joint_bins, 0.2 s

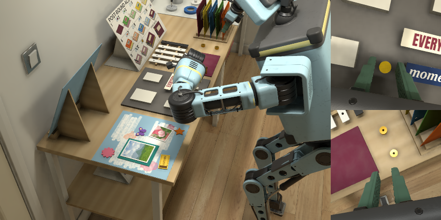R joints 84 81 -50 138 72 -89 -117, 413 -360 146, 36 -6 -93, -16 -99 1, 20. L joints 103 26 -88 110 55 -89 -94, 505 72 38, 35 1 -94, 5 -100 1, 34. Torso joints 389. Base. Camera 25 1365 1144, 29 -69 -66, -93 -38 -1

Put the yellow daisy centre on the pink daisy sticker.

128 128 128 128 128 128 128 47 128 128 128 128 128 128 128 78 128 128 128 128
